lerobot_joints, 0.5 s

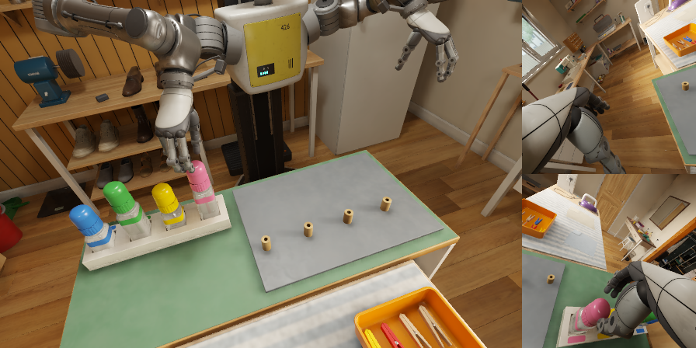R joints 121 98 -114 118 -105 74 -101, 523 -418 1062, 0 0 -100, 81 -58 0, 47, tips 13 19 134, 26 83 135, 7 83 135, -11 44 71. L joints 80 77 -57 143 72 -98 98, 530 242 1096, 0 0 -100, -96 -29 0, 104, tips 9 10 133, 25 -112 135, 7 -113 135, -11 -113 131. Torso joints 665. Base. Camera 1024 -445 1413, -70 26 -66, 42 90 -9
{"right_j1.pos": 121.2, "right_j2.pos": 98.2, "right_j3.pos": -113.8, "right_j4.pos": 117.6, "right_j5.pos": -105.1, "right_j6.pos": 73.9, "right_j7.pos": -101.4, "right_grip.pos": 46, "right_thumb_x.pos": 13.4, "right_thumb_y.pos": 19.0, "right_thumb_z.pos": 133.9, "right_index_x.pos": 25.5, "right_index_y.pos": 82.6, "right_index_z.pos": 135.2, "right_middle_x.pos": 6.7, "right_middle_y.pos": 82.8, "right_middle_z.pos": 135.0, "right_ring_x.pos": -10.8, "right_ring_y.pos": 43.5, "right_ring_z.pos": 71.4, "left_j1.pos": 79.6, "left_j2.pos": 77.4, "left_j3.pos": -56.7, "left_j4.pos": 143.1, "left_j5.pos": 71.6, "left_j6.pos": -98.0, "left_j7.pos": 98.1, "left_grip.pos": 100, "left_thumb_x.pos": 8.8, "left_thumb_y.pos": 9.9, "left_thumb_z.pos": 133.1, "left_index_x.pos": 24.9, "left_index_y.pos": -112.5, "left_index_z.pos": 134.8, "left_middle_x.pos": 6.5, "left_middle_y.pos": -112.6, "left_middle_z.pos": 135.3, "left_ring_x.pos": -11.4, "left_ring_y.pos": -113.3, "left_ring_z.pos": 131.3, "t1.pos": 665.3, "forward.pos": 0.0, "left.pos": 0.0, "turn_left.pos": 0.0}

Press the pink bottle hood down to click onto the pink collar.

{"right_j1.pos": 117.3, "right_j2.pos": 97.2, "right_j3.pos": -114.6, "right_j4.pos": 119.2, "right_j5.pos": -108.7, "right_j6.pos": 70.9, "right_j7.pos": -97.4, "right_grip.pos": 47, "right_thumb_x.pos": 13.5, "right_thumb_y.pos": 18.4, "right_thumb_z.pos": 133.9, "right_index_x.pos": 25.5, "right_index_y.pos": 83.5, "right_index_z.pos": 135.2, "right_middle_x.pos": 6.7, "right_middle_y.pos": 82.9, "right_middle_z.pos": 135.0, "right_ring_x.pos": -10.8, "right_ring_y.pos": 43.5, "right_ring_z.pos": 71.5, "left_j1.pos": 79.5, "left_j2.pos": 77.4, "left_j3.pos": -56.7, "left_j4.pos": 143.1, "left_j5.pos": 71.6, "left_j6.pos": -97.9, "left_j7.pos": 98.1, "left_grip.pos": 100, "left_thumb_x.pos": 8.8, "left_thumb_y.pos": 9.9, "left_thumb_z.pos": 133.1, "left_index_x.pos": 24.9, "left_index_y.pos": -112.5, "left_index_z.pos": 134.8, "left_middle_x.pos": 6.5, "left_middle_y.pos": -112.5, "left_middle_z.pos": 135.3, "left_ring_x.pos": -11.4, "left_ring_y.pos": -113.3, "left_ring_z.pos": 131.3, "t1.pos": 665.3, "forward.pos": 0.0, "left.pos": 0.0, "turn_left.pos": 0.0}
